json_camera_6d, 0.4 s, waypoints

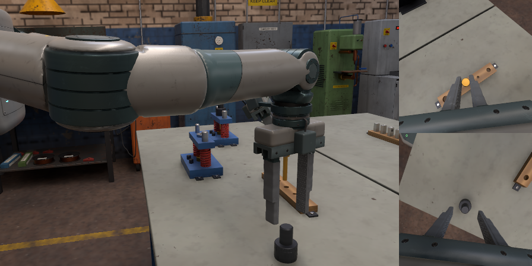R 165 145 649, 3 97 24, 86 -15 50, 66. L 233 45 935, 51 85 8, -24 24 -94, 21. Base. Camera 398, -3 -97 -24
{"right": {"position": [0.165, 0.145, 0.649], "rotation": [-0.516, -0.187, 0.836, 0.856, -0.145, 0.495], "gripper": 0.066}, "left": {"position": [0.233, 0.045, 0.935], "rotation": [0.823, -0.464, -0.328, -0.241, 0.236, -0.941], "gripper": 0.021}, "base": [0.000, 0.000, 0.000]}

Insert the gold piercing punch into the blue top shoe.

{"right": {"position": [0.164, 0.144, 0.649], "rotation": [-0.516, -0.187, 0.836, 0.856, -0.145, 0.495], "gripper": 0.066}, "left": {"position": [0.141, -0.061, 1.000], "rotation": [0.841, -0.490, -0.231, -0.128, 0.235, -0.964], "gripper": 0.000}, "base": [0.000, 0.000, 0.000]}
